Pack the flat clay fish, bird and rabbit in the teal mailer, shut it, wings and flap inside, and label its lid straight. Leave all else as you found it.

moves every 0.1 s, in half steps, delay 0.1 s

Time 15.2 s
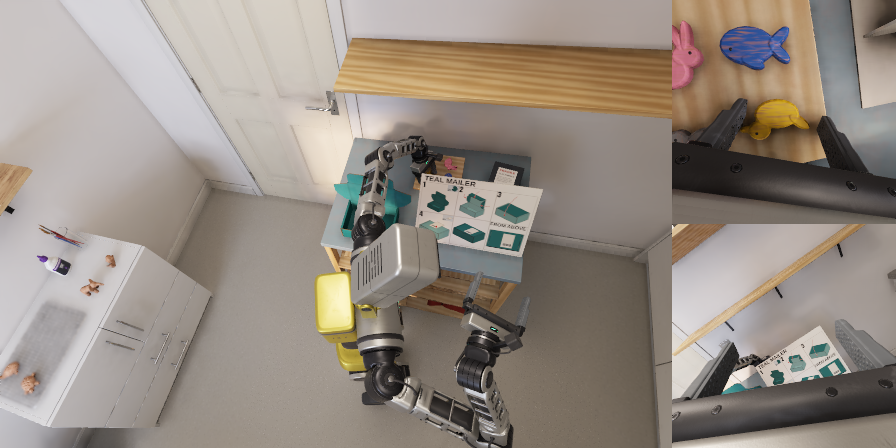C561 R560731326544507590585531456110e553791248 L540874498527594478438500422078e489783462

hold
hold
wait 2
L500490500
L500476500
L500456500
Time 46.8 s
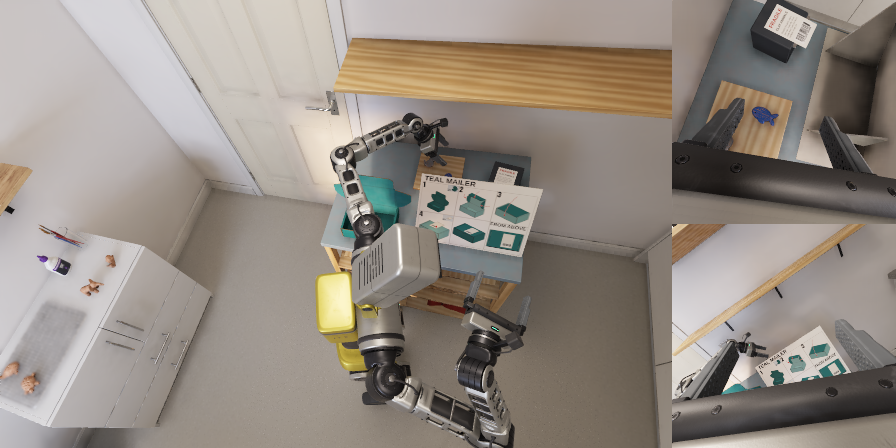C561 R561731326544507590585531457110e553791248 L553825491560580491482502402086e458775460

L508594521506492506500
L506594520506492511503
L505592518502492516500
L505586515499492518500
L503564508496496516500
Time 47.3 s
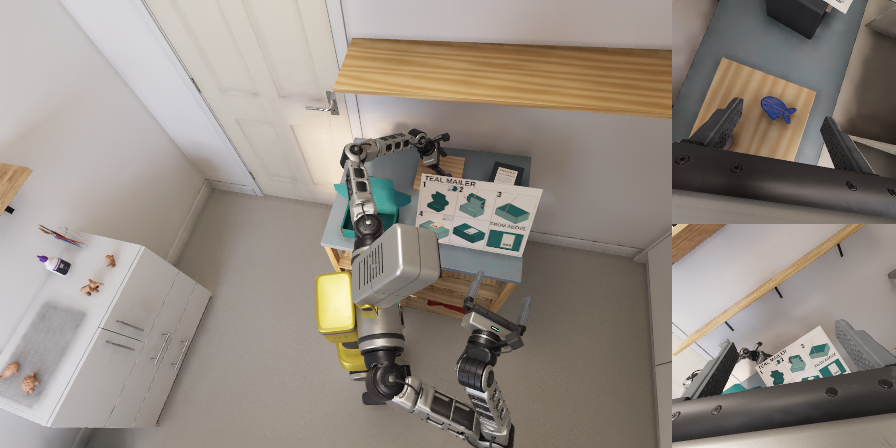C561 R561731326544507590585531457110e553791248 L555850497551586497489503401089e470775463

L503540503496498510500
L500518500
L500506500499500501500
hold
hold
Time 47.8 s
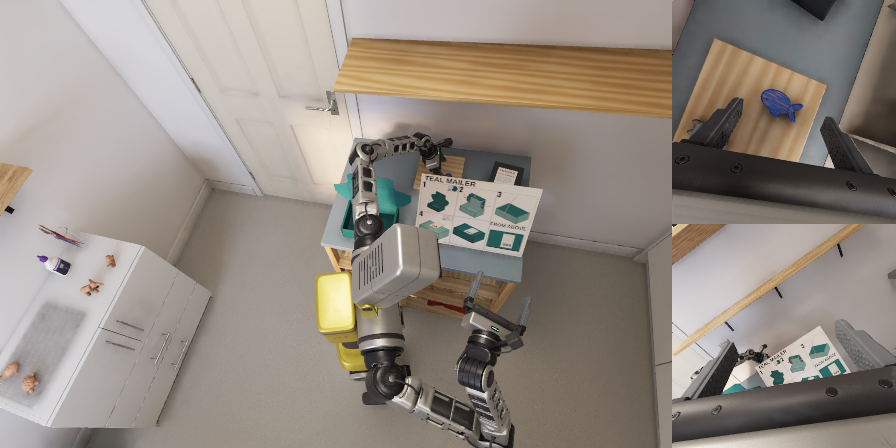C561 R561731326544507590585531457110e553791248 L555855497547588495490500401089e475776463

hold
hold
L499500499
hold
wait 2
L503508500
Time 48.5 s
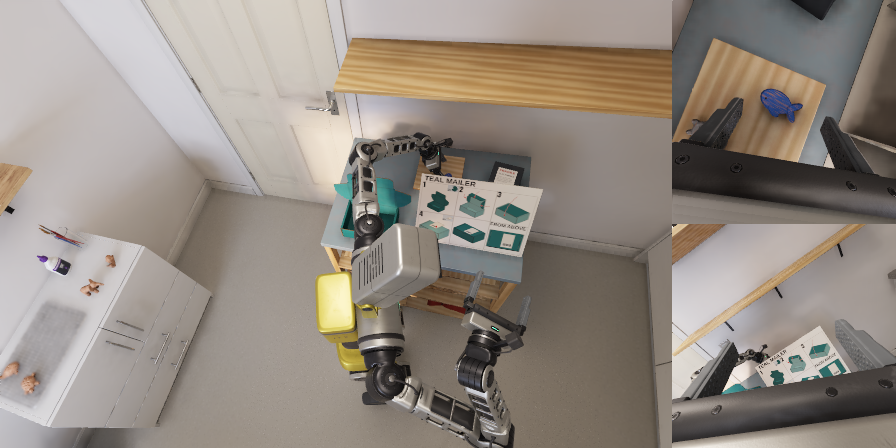C561 R561731326544507590585531457110e553791248 L555855497547588495490500401089e475776463

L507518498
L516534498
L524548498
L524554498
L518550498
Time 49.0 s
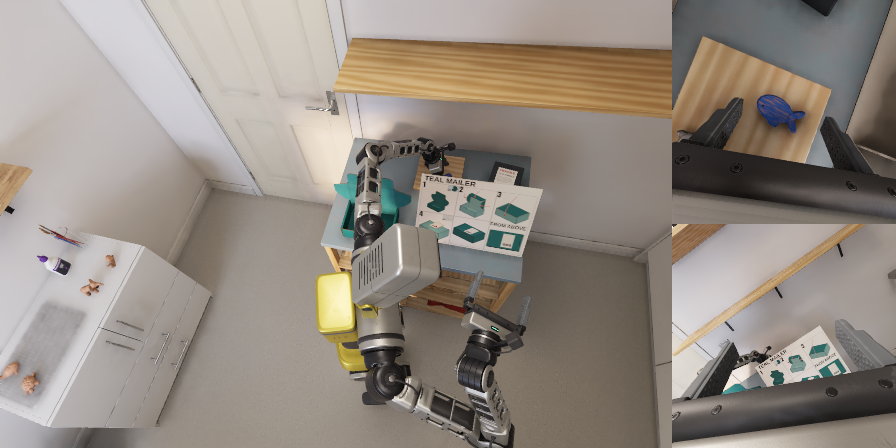C561 R561731326544507590585531457110e553791248 L559866496547588495490500401089e484779463

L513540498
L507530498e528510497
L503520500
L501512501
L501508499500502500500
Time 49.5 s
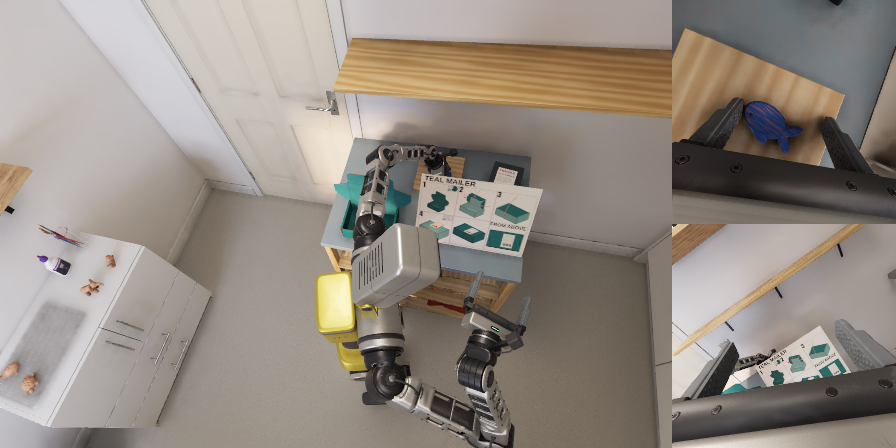C561 R561731326544507590585531457110e553791248 L561873496547588495490500401089e491782462

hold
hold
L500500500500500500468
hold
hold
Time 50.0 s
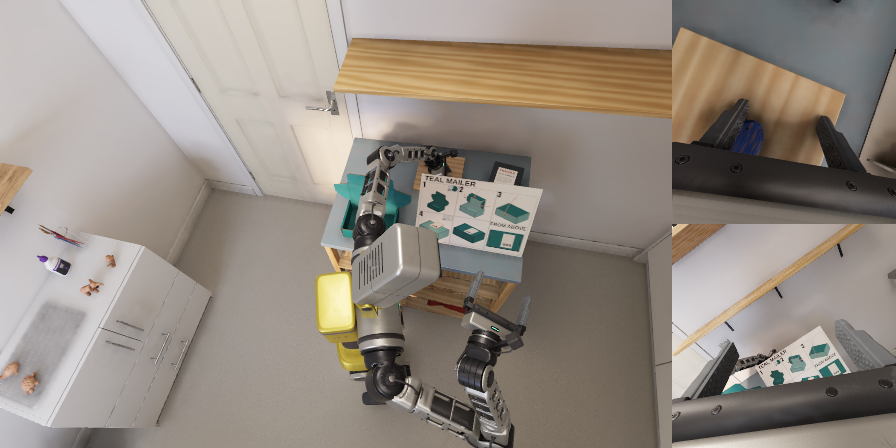C561 R561731326544507590585531457110e553791248 L561873496547588495489500401057e491782462

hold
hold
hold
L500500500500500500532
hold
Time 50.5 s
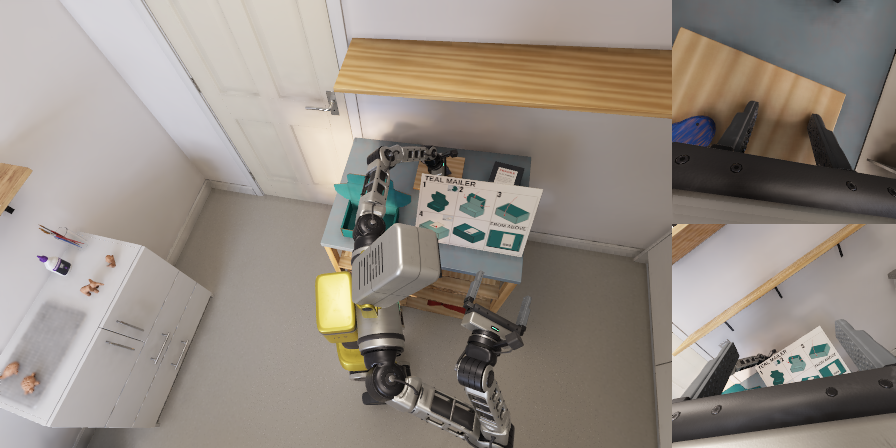C561 R561731326544507590585531457110e553791248 L561873496547588495489500401071e491782462

hold
hold
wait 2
L500488500
L497474500
L493454502498500496500
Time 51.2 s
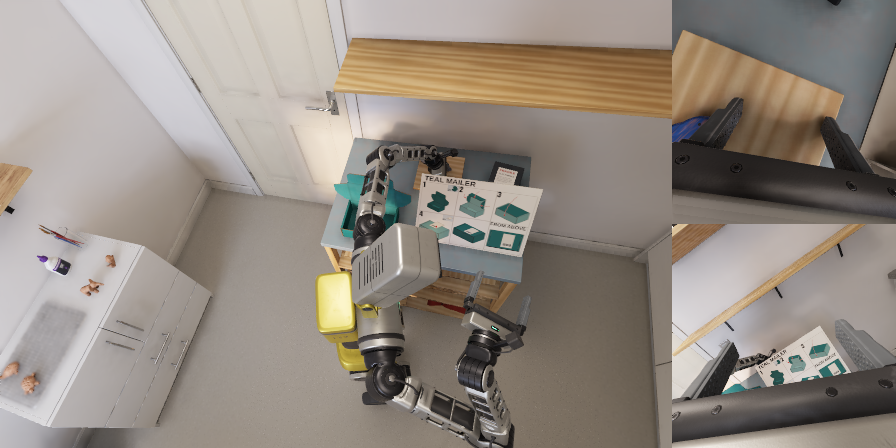C561 R561731326544507590585531457110e553791248 L561871496547588495489500401089e489781462

L489442503497502489500
L480442503495504482500
L475450503495504479500
L475462503498500484500
L480472500501494493500
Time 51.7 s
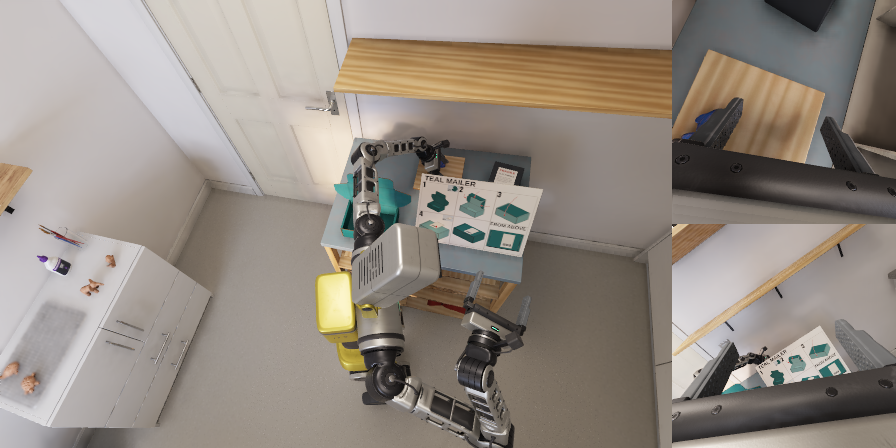C561 R561731326544507590585531457110e553791248 L556857497559581492487499401089e474776463

L490484499
hold
hold
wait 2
L493496504499492499497
L485490513499482499488
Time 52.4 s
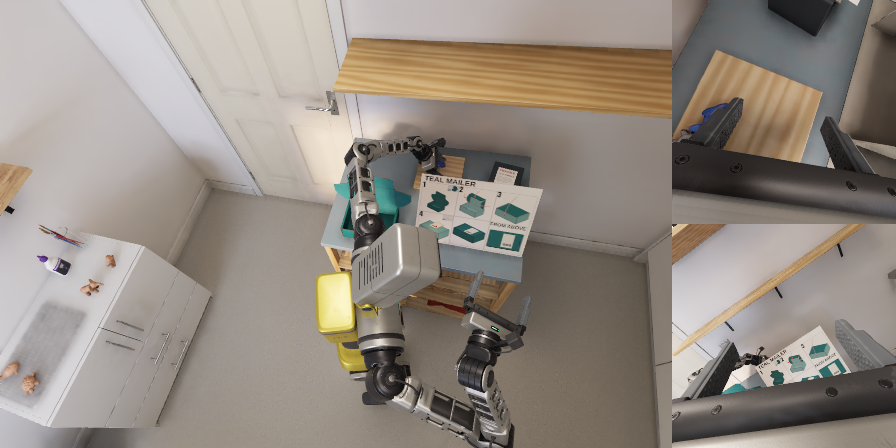C561 R561731326544507590585531457110e553791248 L554855497560580494490500400089e470775463

L477488539501468501500
L477490561502456504491
L489500578499452507500
L503510581499454507500
L511514561499466507500
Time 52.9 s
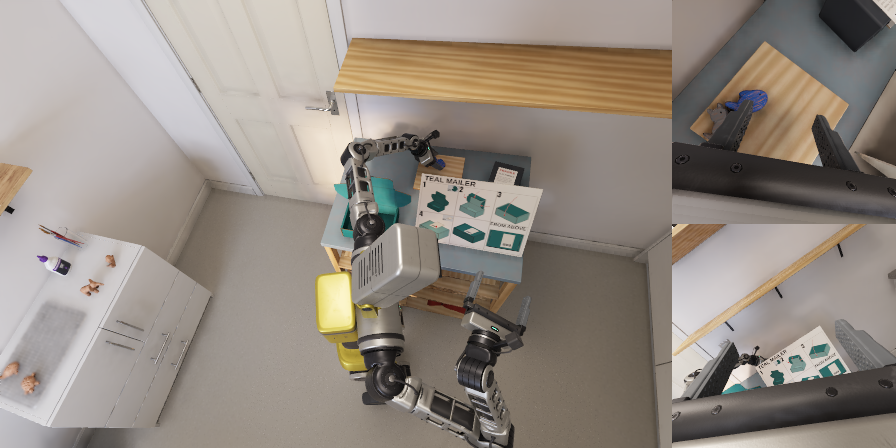C561 R560731326544507590585531457110e553791248 L550853511555582514526500403068e472775463

L509512537499478504500
L505506518500488503500
L500502506501496501497
hold
L500500500500500500500
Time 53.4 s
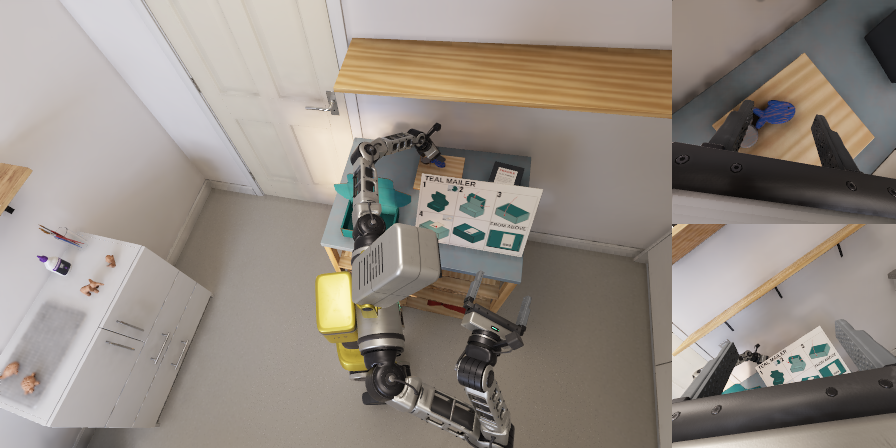C561 R561731326544507590585531457110e553791248 L552855519550584522540500408065e477776463

hold
hold
L504510501
L509520503
L517536505500502500500
L523548508500504500500
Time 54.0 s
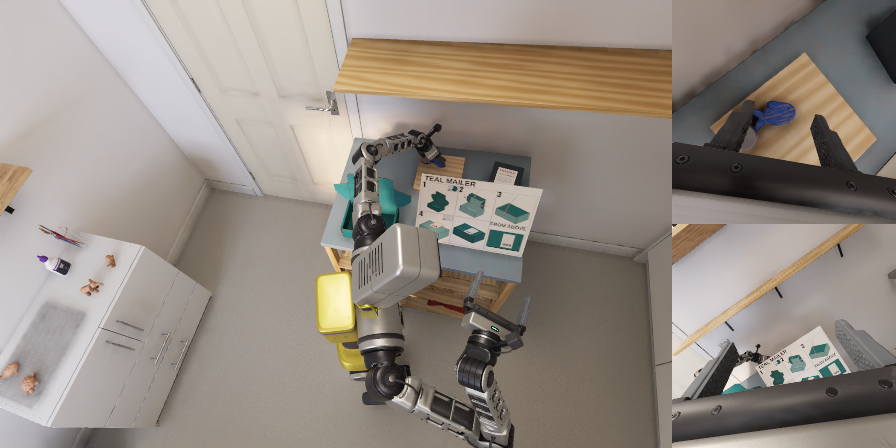C561 R561731326544507590585531457110e553791248 L553858519550584522540500408065e481778463

L523554508
L519550507500502500500
L511540505
L506530503
L501522501
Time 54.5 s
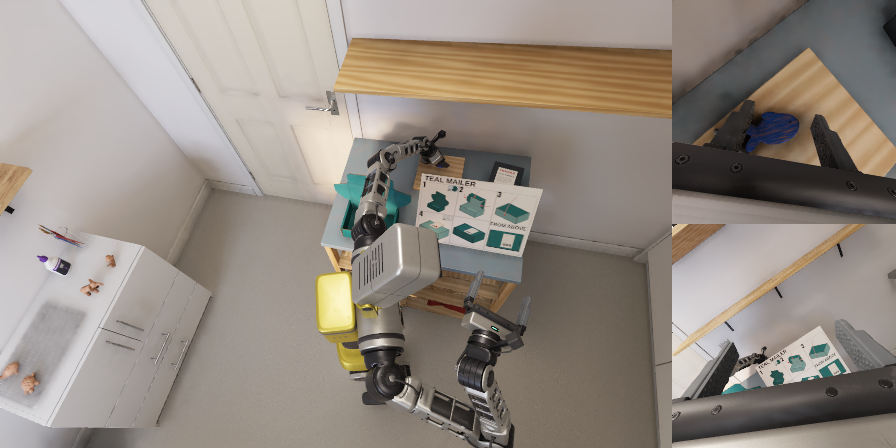C561 R561731326544507590585531457110e553791248 L558871521551584520537500407065e493788460

L501514501
hold
hold
hold
L500500500500500500469
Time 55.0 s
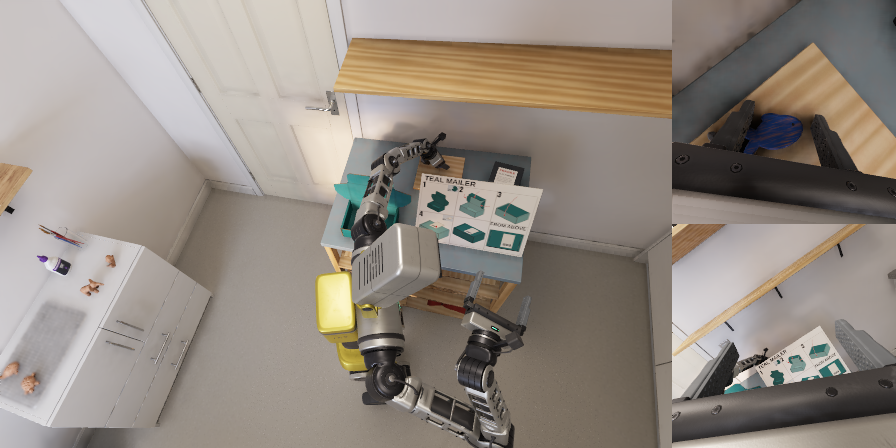C561 R561731326544507590585531457110e553791248 L558873521551584520537500407065e494790460

hold
hold
hold
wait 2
L500488500
L500476500
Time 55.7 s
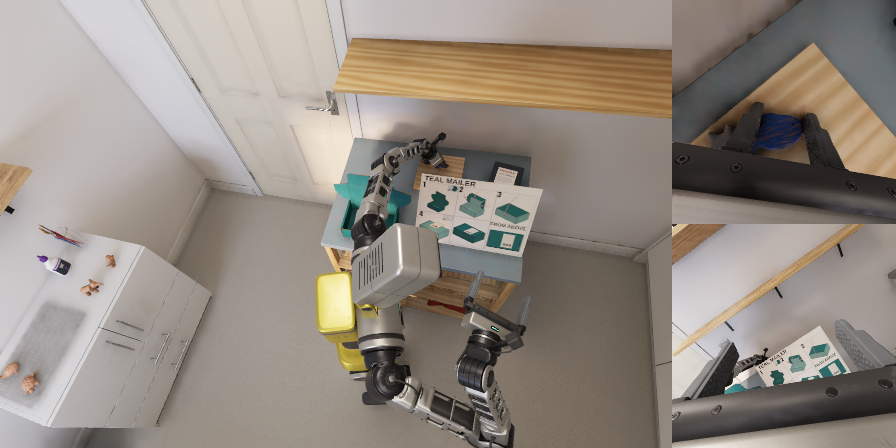C561 R561731326544507590585531457110e553791248 L558873521551584520537500407047e493789460

L500454500
L501436496500502500500
L502422486500506500500
L505416472500510497500
L509412456501516493500
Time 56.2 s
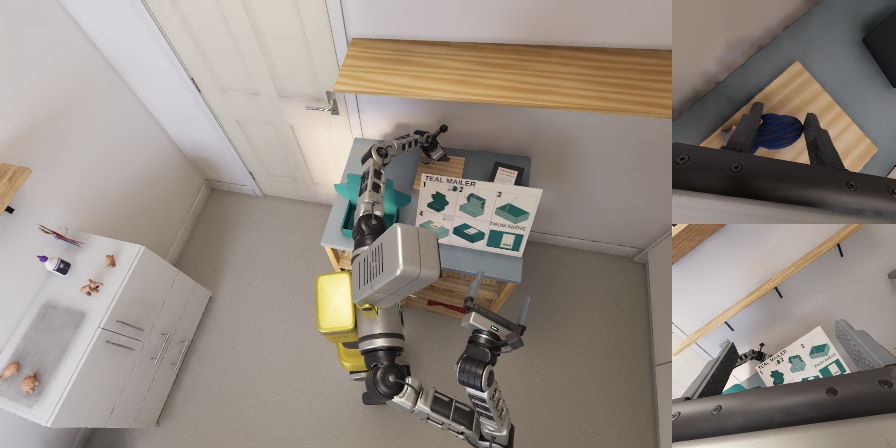C561 R561731326544507590585531457110e553791248 L559855518552583519534500406047e482778463

L513412443503522491500
L517412439503522491500e440488496
Re501502501 L520414436503522491500e449498496
L522416433504522490500e459502494
L525418430504520490500
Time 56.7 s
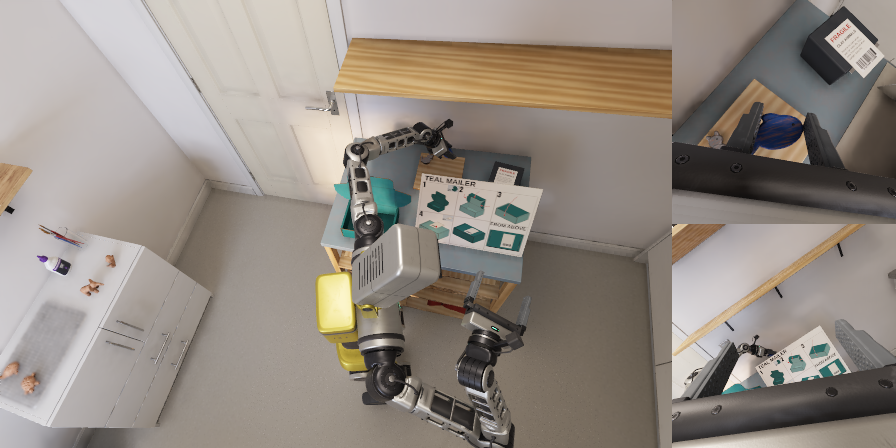C561 R561731326543507590585531457110e554791248 L564831501562578510515501401047e467775462

L527424429504520493500
L531428424504520493500
L532434420503518491500
L533440416503516491500
L535446411503516491500
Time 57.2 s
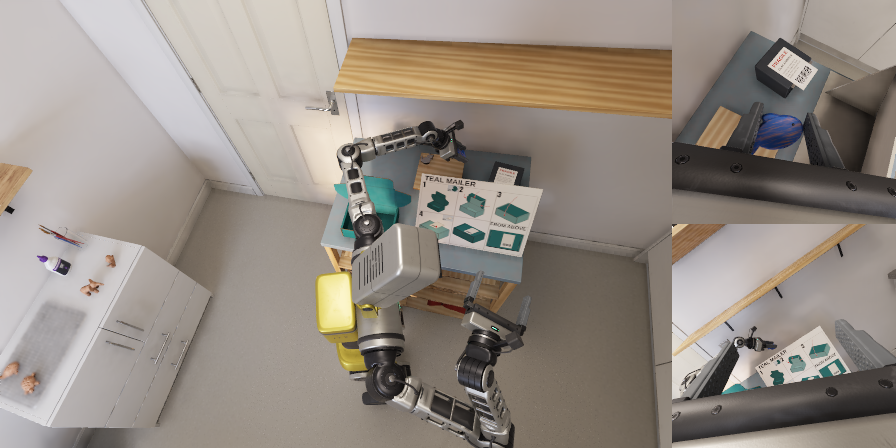C561 R561731326544507590585531457110e553791248 L572812480569573502498505400047e464774462

L536454407501516493500
L536462404500516494500
L534468403500514497500
L532472400500514497500
L530476399499514499500
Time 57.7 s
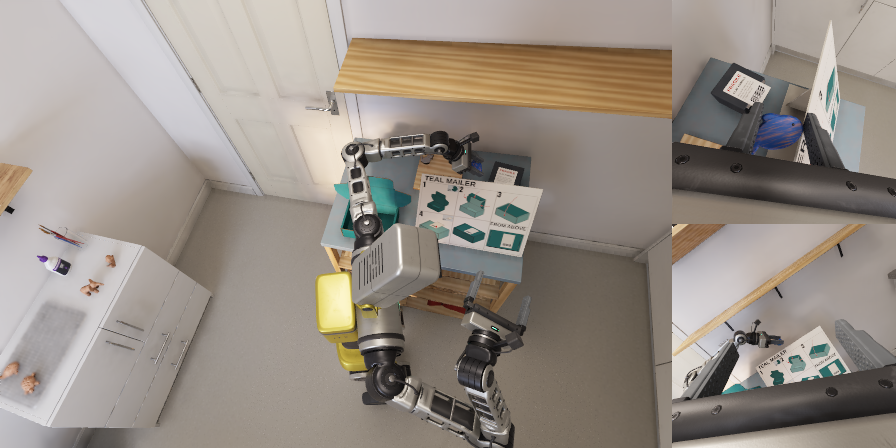C561 R561731326544507590585531457110e553791248 L581801454572569493484507401047e470773463

L529482397499516499500
L527484396499516499500
L524484396497516500500
L522484393496516502500
Re500500500 L522486393494516500500e561488494
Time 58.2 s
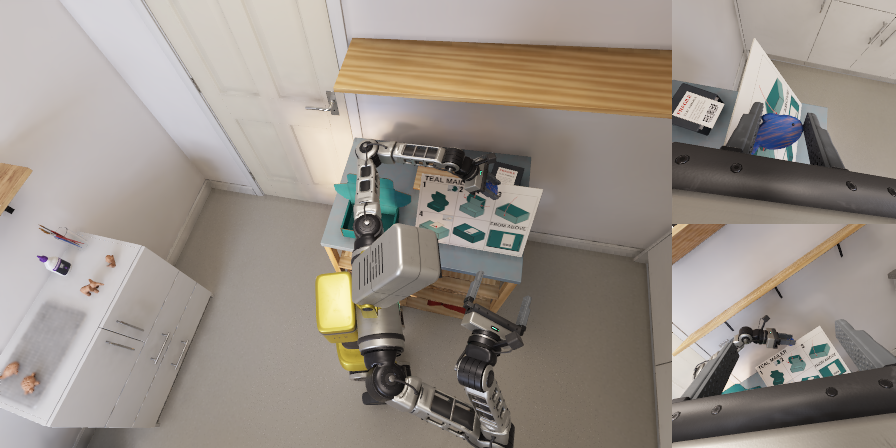C561 R561731326544507590585531456110e553791248 L588797425570569481470504405047e485773463

L519488393494516500500
L516486396496514502500
L513492405496514502500
L510492429497512500500
L506494456497508500500
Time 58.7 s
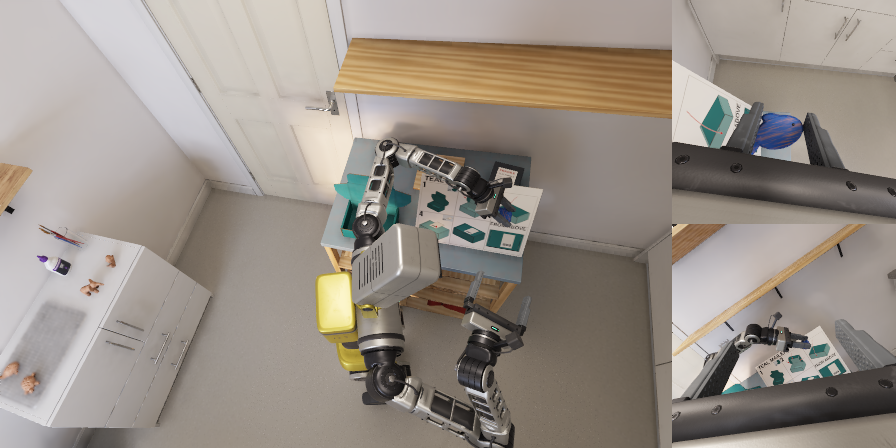C561 R561731326544507590585531456110e553791248 L592794399566569470458501409047e501770460

L504496479
hold
L500500500
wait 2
B499500504
B498500512
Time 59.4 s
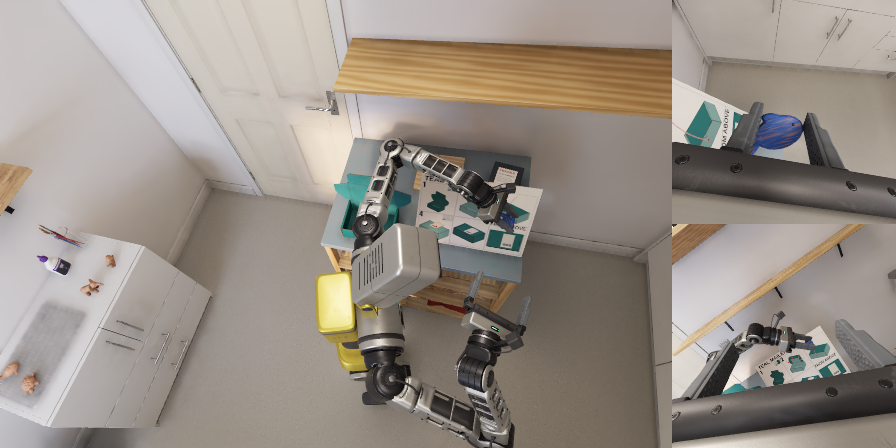C561 R561731326544507590585531457110e553791248 L593793396565569468456500410047e502770459

B497500520
L499500501 B496500528
L499500501 B495500536
R499500501 B494500544
L499500501 B493500550
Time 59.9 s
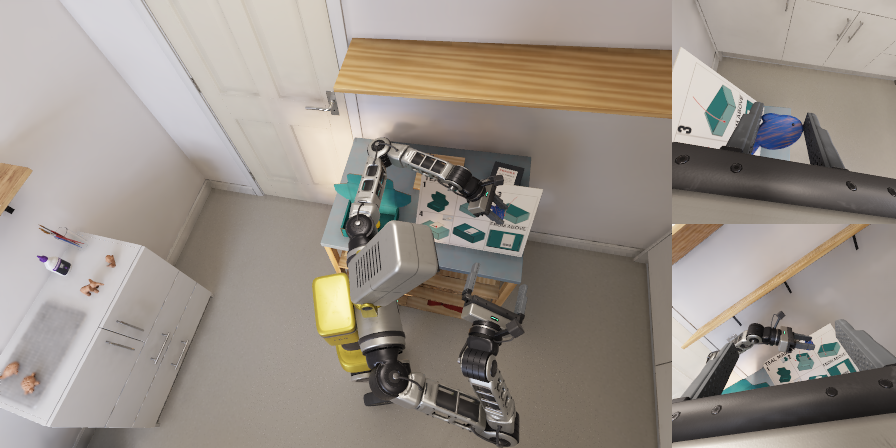C561 R559731335534507594589531466110e561791259 L583793409568569475466500406047e484770462

L499500501 B492499556
B491499562
R500500500 B491499568
L499500501 B490500572
B490499575
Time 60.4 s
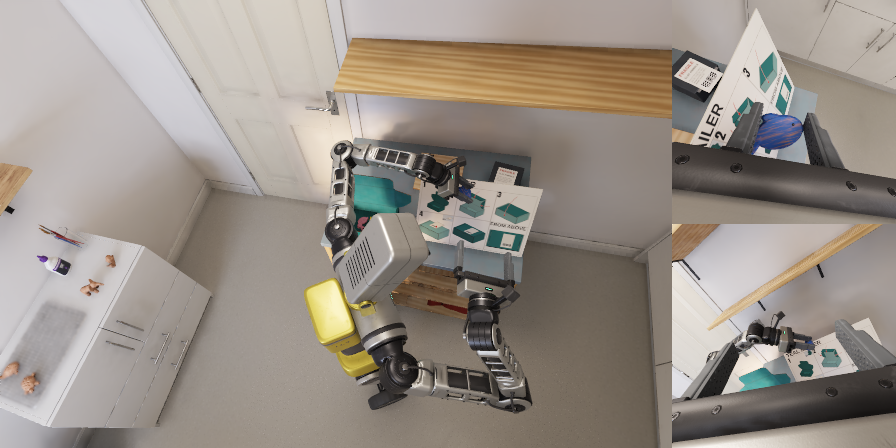C561 R552731353514507599594531484110e569791276 L561793429572569490486500401047e456770461

B489499578
B489499581
B489499582
B489499582
R500500500 B489499581
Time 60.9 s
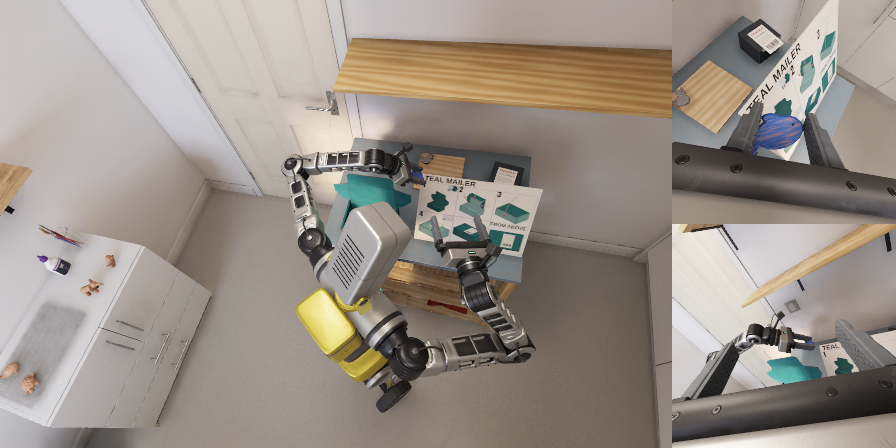C561 R534731377481507598594531516110e576791313 L518794452572568514519500402047e403770446

B489500580
B489500578
B489499575
B490499571
B491499566
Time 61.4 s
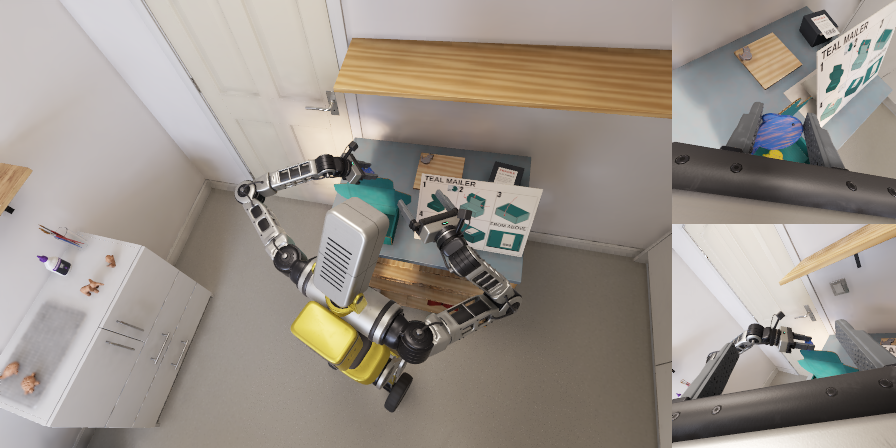C561 R512731393453507588585531543110e571791343 L474794460564568534547500412047e368770420

B492500561
B492500555
R501500499 B493500548
B494499541
L503500500 B496500534
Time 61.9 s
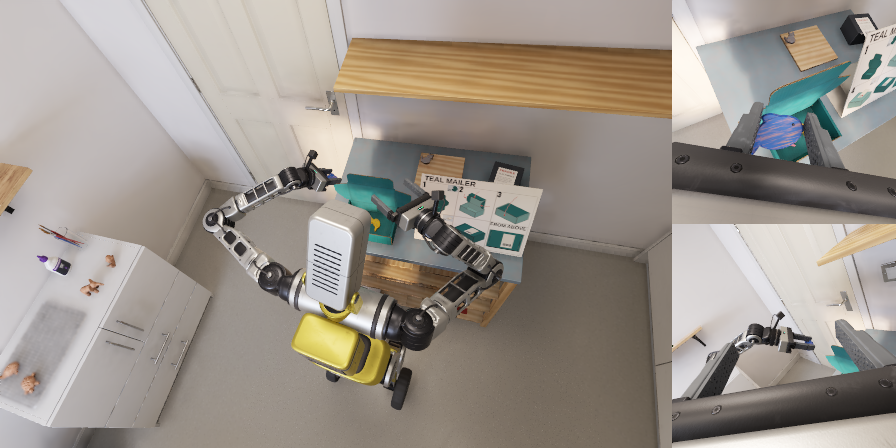C561 R494731399435507576574531560110e563791362 L443793457556568547565500424047e348770397

B497500527
R500500500 L501500501 B497500519
B498500510
L504498498
R503500500
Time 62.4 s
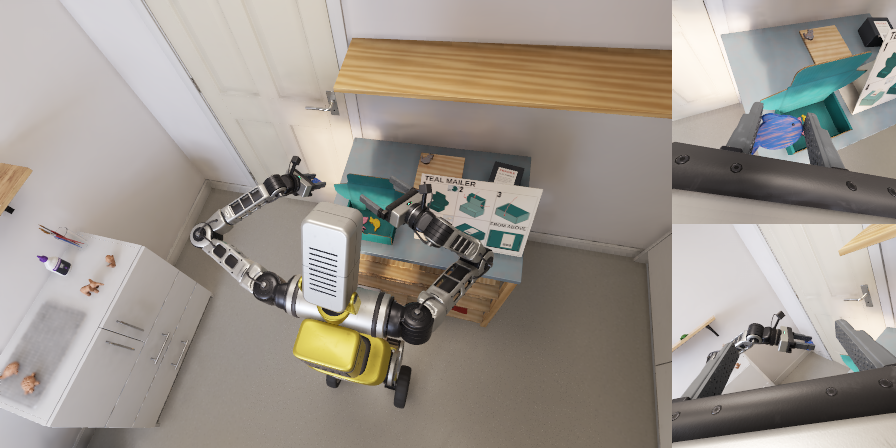C561 R488731400430507571569531565110e559791368 L432793454552568551570500429047e343770390

R501500501
hold
hold
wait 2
R500506500e500506500 L500506500e500506500
R500518500e500518500 L500518500e500518500
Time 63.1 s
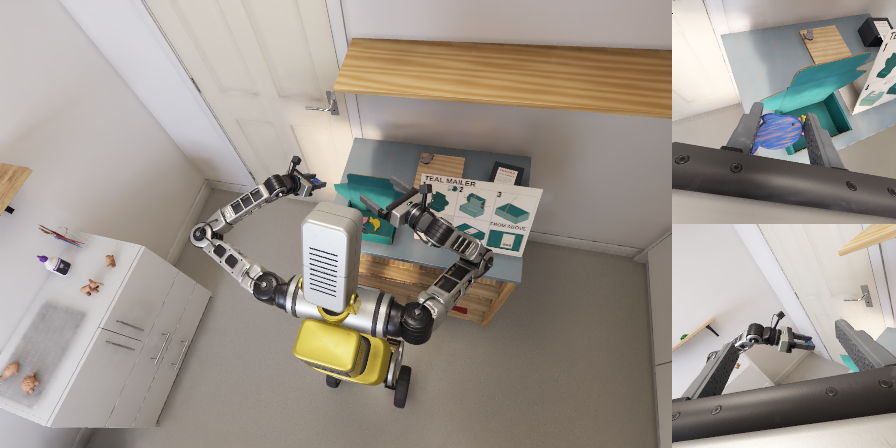C561 R488731401430507571569531565110e560791368 L433793454552569551570500429047e344770390

R500532500e500532500 L500532500e500532500
R500544500e501544499 L500544500e500542500
R500554500e501554496 L500552500e499546499
R500552500e500552497 L500552500e499546499
R500546500e500546500 L500546500e500544500
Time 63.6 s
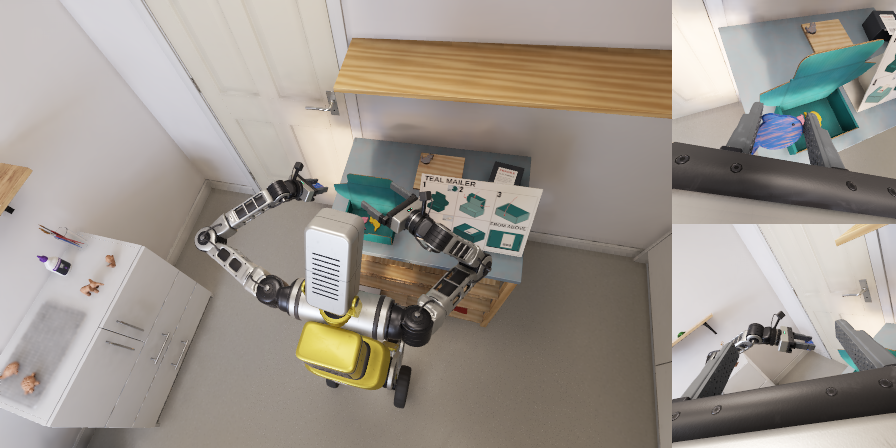C561 R488742400430507571569531565110e560804367 L433805454552569551570500429047e343781390

R500542500e500542500 L500542500e500544500
R500540500e500540500 L500540500e500542500
R500538500e500538500 L500538500e500538500
R500540500e500538500 L500538500e500538500
R500542500e500540500 L500542500e500542500
